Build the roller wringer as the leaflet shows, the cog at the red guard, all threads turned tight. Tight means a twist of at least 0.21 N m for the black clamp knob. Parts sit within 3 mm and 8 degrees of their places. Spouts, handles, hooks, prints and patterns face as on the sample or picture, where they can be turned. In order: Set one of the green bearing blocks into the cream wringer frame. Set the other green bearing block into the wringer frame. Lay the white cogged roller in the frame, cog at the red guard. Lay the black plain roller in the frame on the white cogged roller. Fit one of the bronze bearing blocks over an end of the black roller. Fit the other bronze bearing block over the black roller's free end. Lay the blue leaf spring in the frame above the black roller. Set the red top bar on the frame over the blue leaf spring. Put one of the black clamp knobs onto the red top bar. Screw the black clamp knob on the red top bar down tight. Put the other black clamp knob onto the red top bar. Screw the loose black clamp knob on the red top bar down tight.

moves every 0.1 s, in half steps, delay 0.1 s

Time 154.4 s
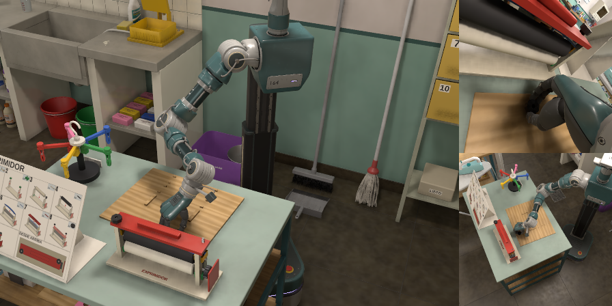C533 R464783564499600501414500450023t515527624i523566625m506565625r490540559l479540553e456737654

R520438473505472504500r499501498
R528426461506466506500m500495498l500501499
R533420452504466506500t501512497r500501499
R538420445504466506500
R539422442502464505500r500502499
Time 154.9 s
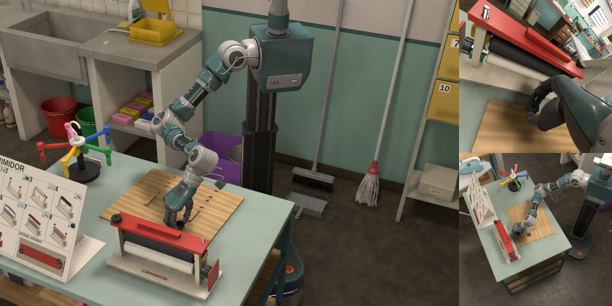C533 R469766555495600504428499431023t515528624i523566625m506565625r490542556l478542551e455731646

R540424440501464504500t501513497
R538428437499464502500i499493498
R539434435499464497500
R538442433498464495500
R535450434496464492500
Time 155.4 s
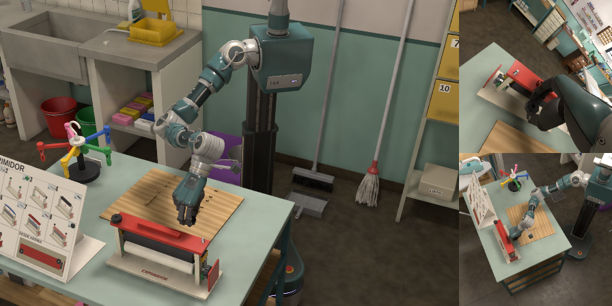C533 R480747538491600503455499411023t515528624i523566625m506565625r490543556l478542551e460724630

R535458436496464492500
R530472443498466493500
R523486453498470493500
R514502471498480495500
R506510489498488499500
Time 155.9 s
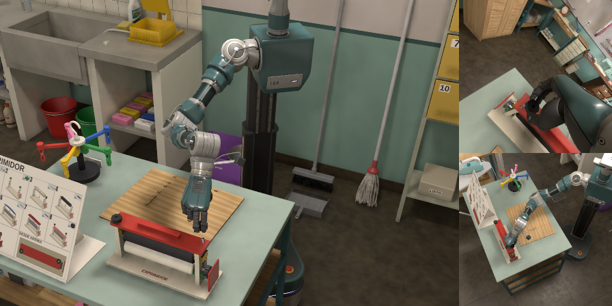C533 R488738520498600501486500401023t514528624i523566625m506565625r490543556l478542551e468718618

R504508501
hold
hold
hold
R500510506499500497500e491500508
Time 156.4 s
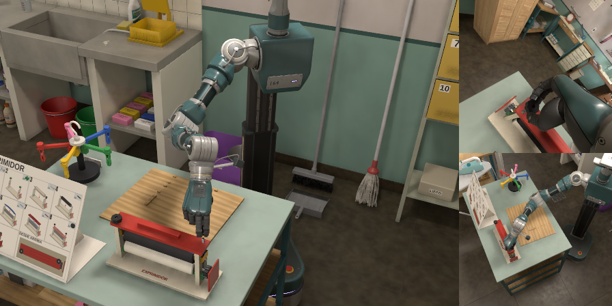C533 R489740519498600500491500400023t514528624i523566625m506565625r490543556l478542551e468718618

R497520508498500495500
R497522508496500494500
R500518506
R502516505
R501512503
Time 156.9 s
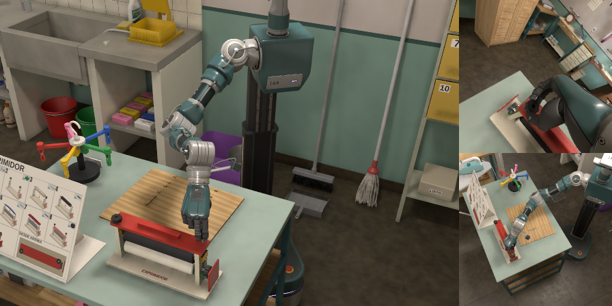C533 R488745520501600498491498400023t514528624i523566625m506565625r490543556l478542551e466720621

R501512503
R501512503
hold
hold
R503504503
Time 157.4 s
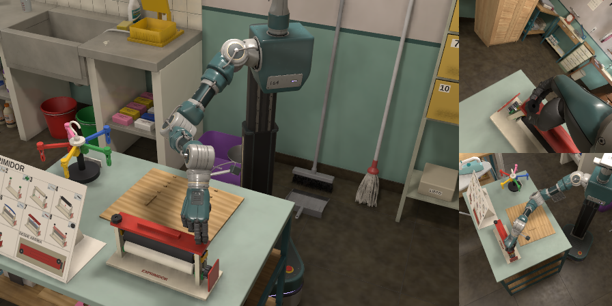C533 R488747520501600498491498400023t514528624i523566625m506565625r490543556l478542551e466721621

hold
R501498503
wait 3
Rt502511497i500493498
Rt501504499i500497499m500498499
Rt500499500i500501500m500501500
hold
Rt500498500i499502500m500502500
Rt500498500i500502500m500502500
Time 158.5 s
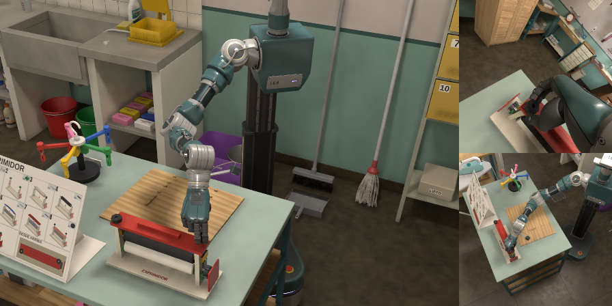C533 R488747520501600498491498400026t514526624i524567625m506566625r490543556l478542551e466721621

Rt500495500i500505500m500505500r500500501
Rt500494500i500506500m500507500r500499502l500500503
Rr500498506l501498505
Rt501497500r500499504l500499503
R501498503r500498506l501498505
R502498494r500499505
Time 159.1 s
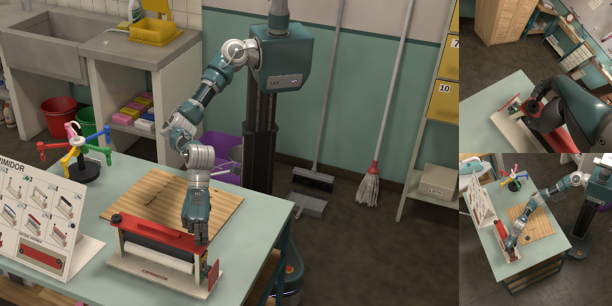C533 R488747520501600498491498400039t514520624i523574625m506574625r490542560l478540555e466721621

R503498484
R511500480l500500502
R520500484r500500501
R524498481t501504500
R518498472t502507500
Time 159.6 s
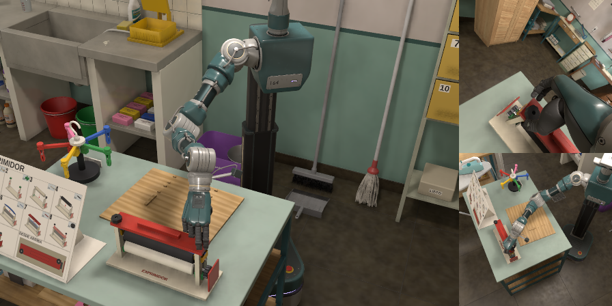C533 R489748516501600498491498400045t513514624i523574625m506574625r490540565l478539559e470720618

R503500467t502509500
R486498468t500511499
R470498481t498510499
R460498499t496507499
R462498519t495503500
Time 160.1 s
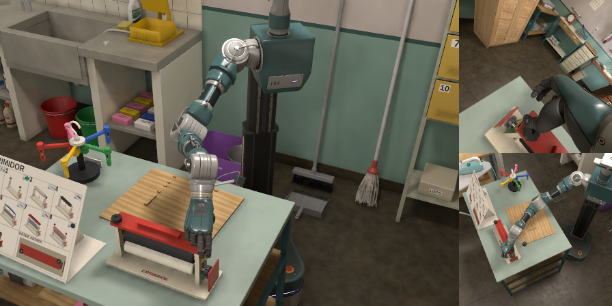C533 R490748508502600498492498400037t519522624i523574625m506574625r490540566l478539559e475717613

R471498535500500500500t494498500
R493500540t494493501
R510502539t496489501
R524502529t499488502
R530502519t502488502
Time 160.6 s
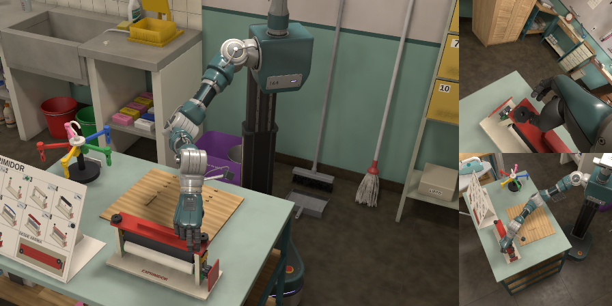C533 R484747515502600498491498400032t511528623i523574625m506574625r490540566l478539559e468719618

R534500505t505491501
R534500495t507495501
R527498482t508500500
R519498475t507504500
R504498470t505507500
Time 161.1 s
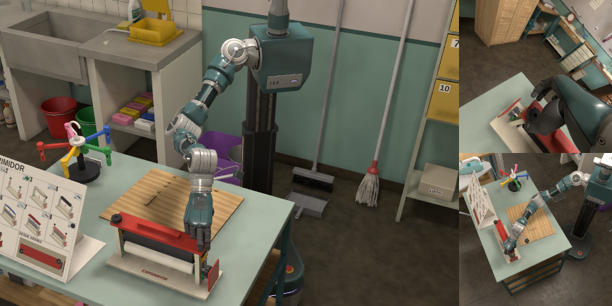C533 R491748515501600498491499400049t513510625i523574625m506574625r490540566l478539559e471720617

R487498470t502509500
R470498481t499509500
R462498500t497506499
R464498519t494504499
R471500535t492499500
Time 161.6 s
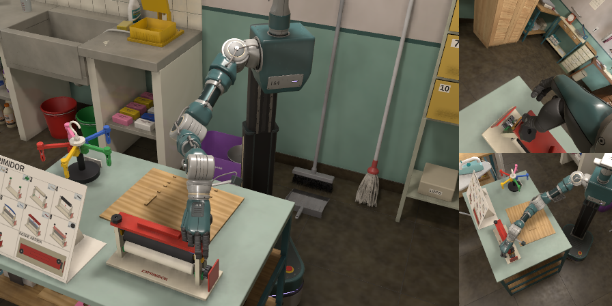C533 R488748508502600498491498400037t522523624i523574625m506574625r490540566l478539559e474717613

R490502541t491493501
R509504541t493488502
R525502532t497486502
R531502519t500487501
R534500505t503491501
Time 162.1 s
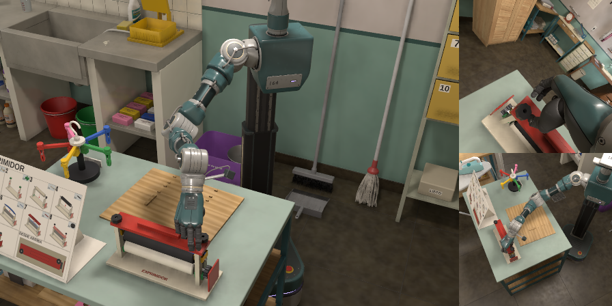C533 R484748516501600498491498400037t509522624i523574625m506574625r490540566l478539559e468720619

R534500495t505495501
R527498484t506500501
R517498476t505504500
R500498470t504507500
R486498472t502508499
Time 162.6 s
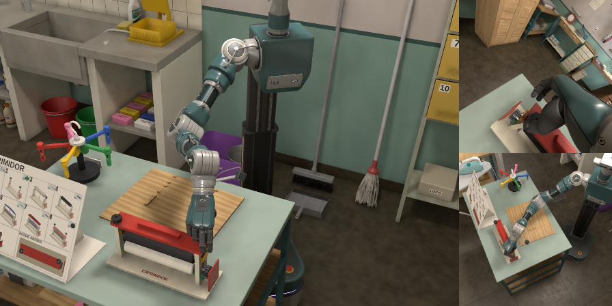C533 R492748513501600498491499400049t515510625i523574625m506574625r490540566l478539559e473720616

R472498484t499510499
R461498497t496510499
R460498518t493507499
R469500536t491501500
R488502542t491495501
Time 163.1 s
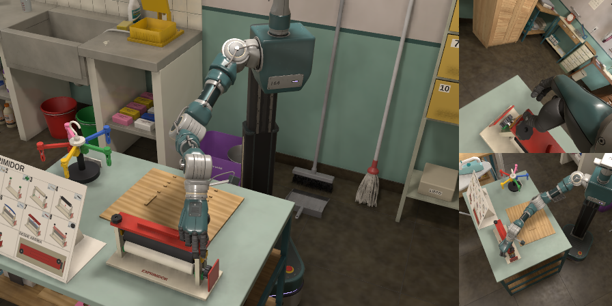C533 R486748509502600498491498400032t521527623i523574625m506574625r490540566l478539559e473717614

R507504541t493489502
R526504530t497487502
R531502519t500488501e496504505
R534500505t503491501
R531498496t506495501
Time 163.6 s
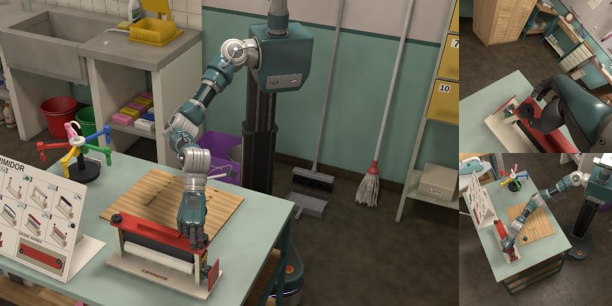C533 R486748516501600498491498400040t508519624i523574625m506574625r490540566l478539559e468720619

R527498484t508499501
R519498475t508504501
R504498470t507508500
R487498470t504510500
R470498481t501511499
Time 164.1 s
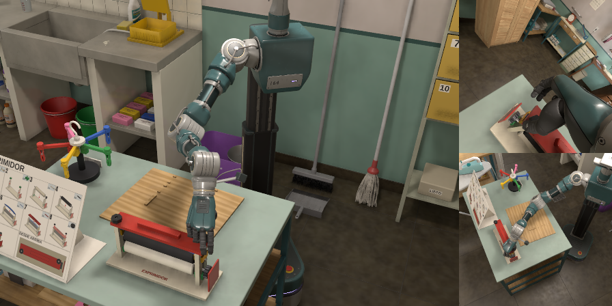C533 R492748511502600499492499400049t517510625i523574625m506574625r490540566l478539559e474719614

R460498499t498510499
R462498519t495507499
R471500535t492501500
R490502541t491495501
R507504541t492489502
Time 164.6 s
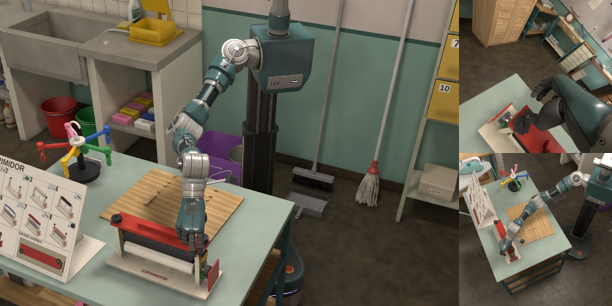C533 R484748510502600498491498400028t520532622i523574625m506574625r490540566l478539559e471718616

R523504531t496486502
R533502522t500485502
R528500512t504488501
Rt506493501
Rt507498500
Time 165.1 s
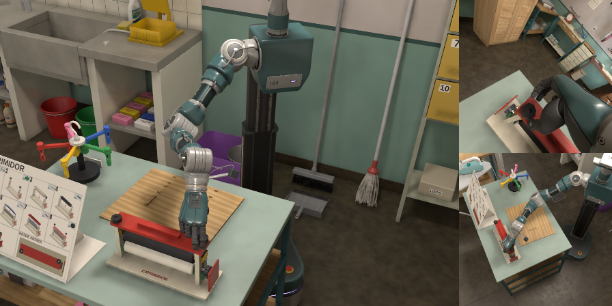C533 R487748517501600498491498400044t509515624i523574625m506574625r490540566l478539559e468720619

R501500504t503503500
Rt501505500
R504498501t500505500
R510498497t500505500
R512498496t500505499
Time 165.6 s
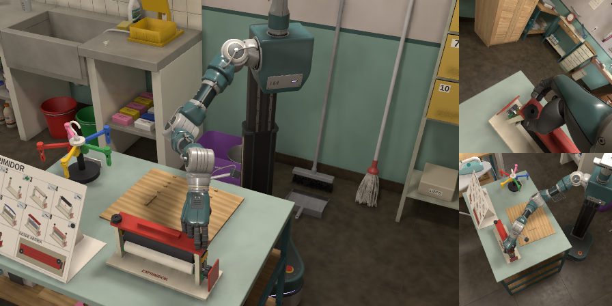C533 R488748517502600498491498400044t515515625i523574625m506574625r490540566l478539559e468721619

R513498494t501507499
R511498491t502508499
R511496491t503510499
R510496491t503511499
R506498489t502512499
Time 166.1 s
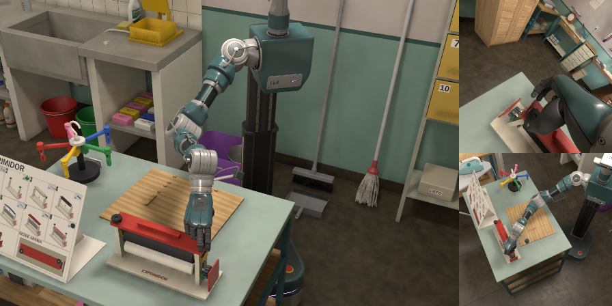C533 R490748515502600499491499400046t515513624i523574625m506574625r490540566l478539559e471720617

R502498488t500512499
R499496489t499511499
R499496489t497509499
R497498490
R494498494t495503499
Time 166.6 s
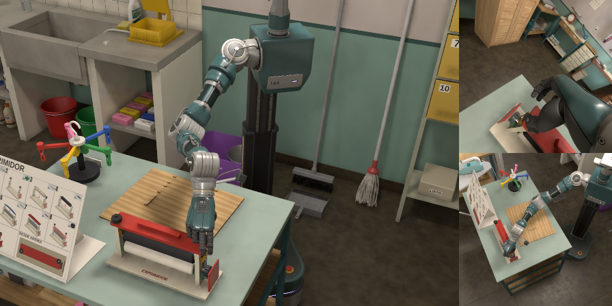C533 R492748511502600498491499400035t519524624i523574625m506574625r490540566l478539559e473719615

R492496493t495500500
R493498496t495496501
R492498497t496494501
R492500499t496493501
R489500501t496493500
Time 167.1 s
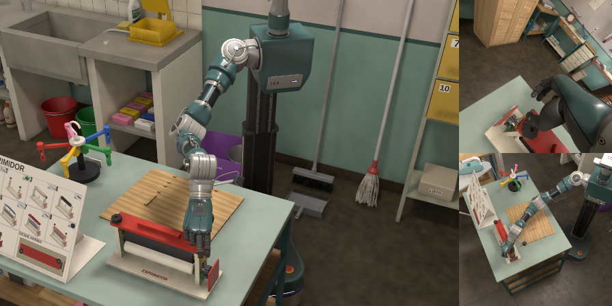C533 R490748509502600498491498400033t516527624i523574625m506574625r490540566l478539559e474718613

R486500504t496492500
R485500506t496491500
R487500508t496490501
R488500511t496489501
R489500513t496488501
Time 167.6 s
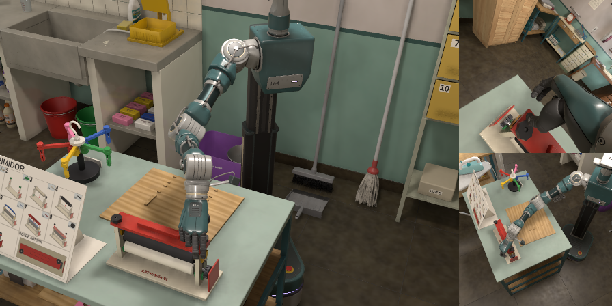C533 R487748508502600498491498400034t515525623i523574625m506574625r490540566l478539559e474717613

R493502514t497487501
R497502516t499486501
R499502516
R500502517t503488501
R505502516t504490501
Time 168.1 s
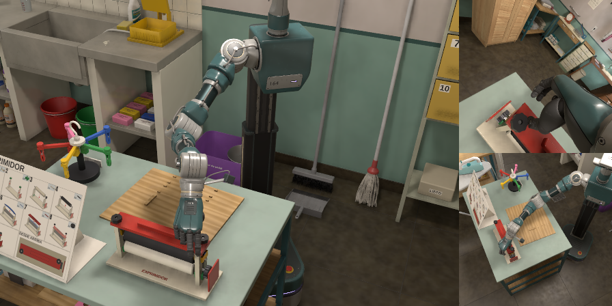C533 R483748510501600498491498400040t510519624i523574625m506574625r490540566l478539559e471718615

R507500517t505493501
R506498515t505498501
R506498513t506501500
R508500513t506503500
R511498512t506504500
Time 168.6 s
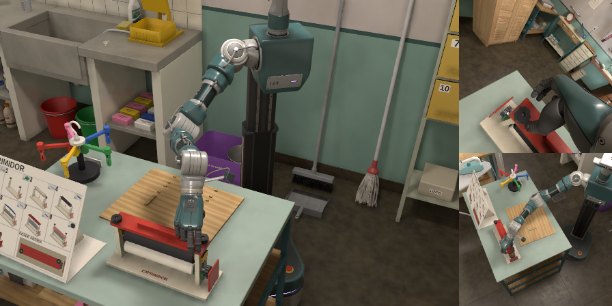C533 R484748514501600498491498400048t512511625i523574625m506574625r490540566l478539559e469719618

R511498510t506506500
R512498508t504508500
R514498509t504508500
R515498505t504508499
R516498503t505508499
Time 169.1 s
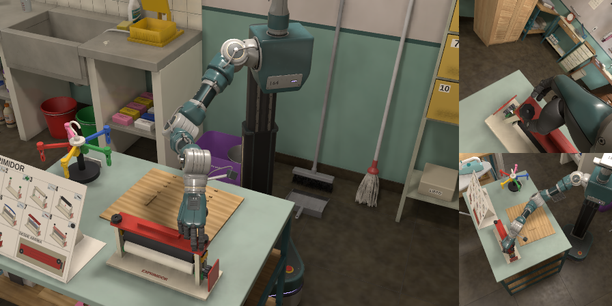C533 R486749516501600498491498400045t514514625i523574625m506574625r490540566l478539559e468720619

R519498500t506508499
R520498498t507509499
R519496494
R501498503t509510499
R498498506t510512499
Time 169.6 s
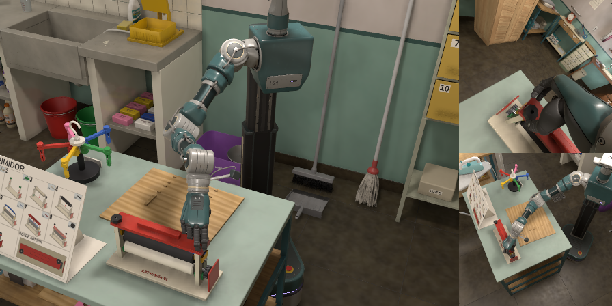C533 R488749516501600499491499400045t512515624i523574625m506574625r490540566l478539559e470721618

Rt509512499
Rt507512499
hold
Rt507512499
R508496503t507512499
R505496510
R504496514t507512498
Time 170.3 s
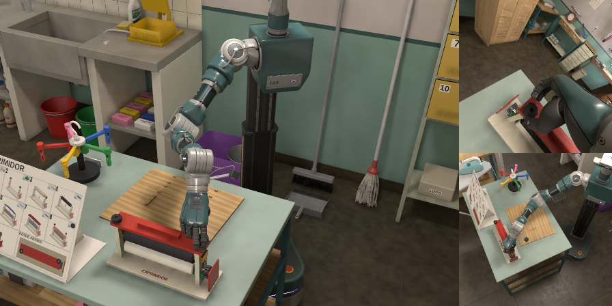C533 R487749517501600499492499400041t515518625i523574625m506574625r490540566l478539559e468721619

R507498515
R510498514
Rt502504499
Rt497496501
Rt495492501
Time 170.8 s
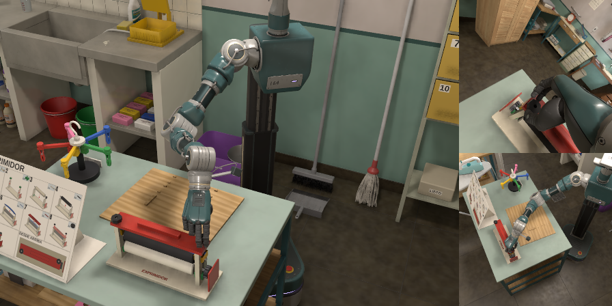C533 R489749520501600498492498400030t521529623i523574625m506574625r490540566l478539559e467722622

Rt494491501
hold
hold
R501498504
hold
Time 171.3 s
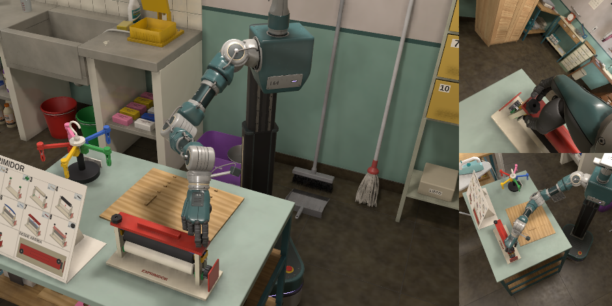C533 R488749520501600498491498400040t515520624i523574625m506574625r490540566l478539559e467722622

R501498504
hold
hold
R502500501t500504500i500497500m500497500
R503500499t500505500i500496500m500496500
Rt500505500i500496500
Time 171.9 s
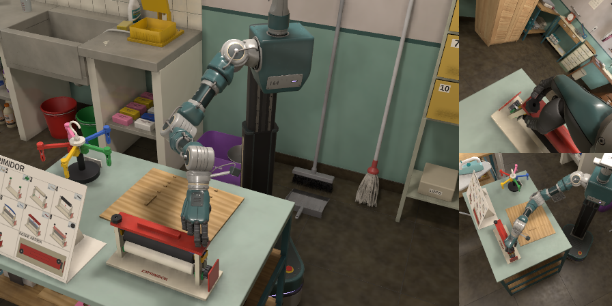C533 R488749520501600498491498400037t515521624i523573625m506573625r490540566l478539559e466722622

Rt500504500i500496500m500496500
Rt500503500i500496500m500496500
Rt500503500i500496500m500496500
Rt500504500i500496500m500496500
Rt500499500i501500500m500501500
Rt501513496i499494498m500495498r500500499l501500499
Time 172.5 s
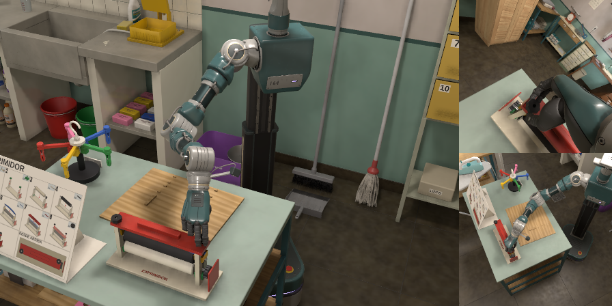C533 R488749520501600498491498400026t515526624i523567625m506567625r490540566l478539559e467722622

Rt503528490i498487496m499488495r500500497l501500497
Rt504537484i497481494m499482493
Ri498482494r500500497
Rt505535484i498481493m500483492r500500497l500500498
Ri498481493l500500498
Rr500500497l500501498
Rr500500497l501501498
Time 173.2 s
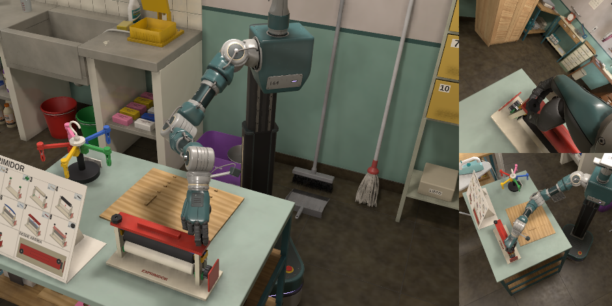C533 R488749520501600498491498400021t514529624i524565625m506565624r490540561l479539555e467722622

hold
R504498501m499483493r500501498l500501498
R506496500
hold
Rt506536484r499501499l500501498
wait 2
R504498501498514499500r500501499
R504498501498530499500
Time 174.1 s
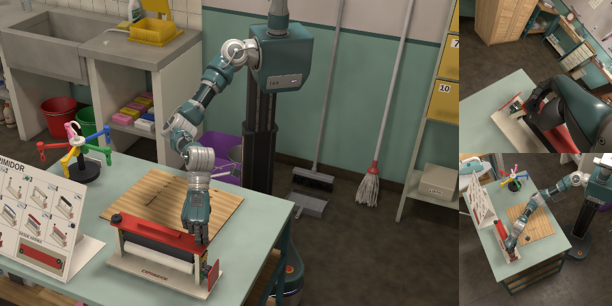C533 R488749520501600498491498400021t515529624i524565625m506565625r490542557l478542551e467722621

R504496501500538500500
R504496501500538500500
R504498501500538500500t510536484m499482492
R502498501500538500500
R501496503500538500500
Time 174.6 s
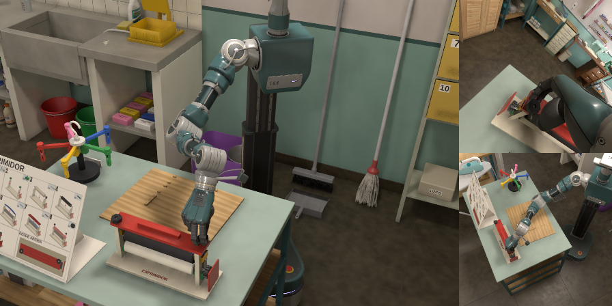C533 R488749520501600498461498408021t511529623i525564625m507565625r490542556l478542551e472724619

R501496503500538500500t513536483
R501498503500538500500
R501496503500538500500
R501496503500530500500
R501498504499520502500t511536484m498480491
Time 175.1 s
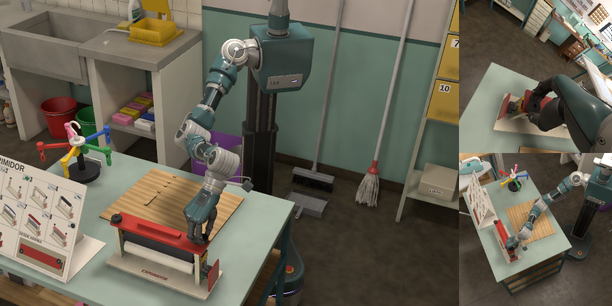C533 R489749519501600497432498426020t513530623i525563625m507566625r490542556l478542551e479724615

R500498506499514502500
R498496506500514500500
R498498506502514501500
R498498506502514501500
R500498506500514500500
